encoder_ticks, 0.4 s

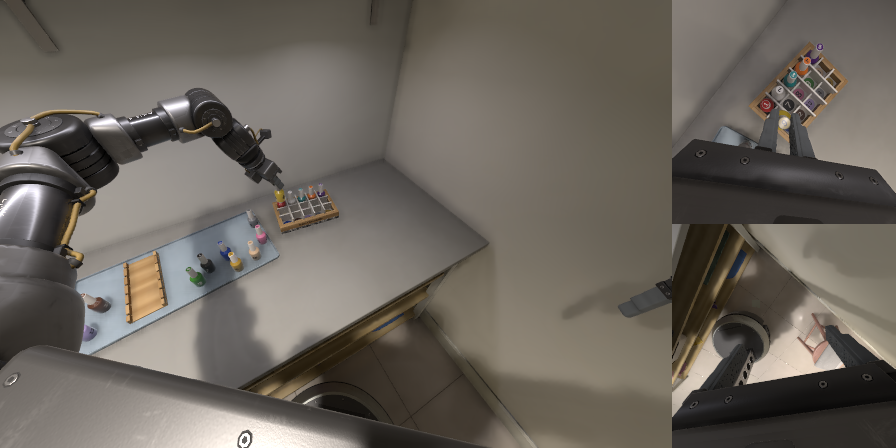R joints -15 116 12 120 -73 20 129, 364 -518 229, 0 0 -100, 0 -100 0, 110. L joints 94 43 -94 85 -64 -4 -75, 669 302 164, 39 -20 -90, -45 -89 0, 16. Torso joints 718. Base. Head 10 48. Camera 128 14 612, 66 12 -74, 17 -98 0
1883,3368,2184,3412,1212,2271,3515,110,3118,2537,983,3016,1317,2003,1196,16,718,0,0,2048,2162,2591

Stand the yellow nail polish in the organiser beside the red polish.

1883,3368,2183,3412,1212,2271,3514,110,3052,2534,972,3004,1380,1968,1169,0,718,0,0,2048,2162,2591
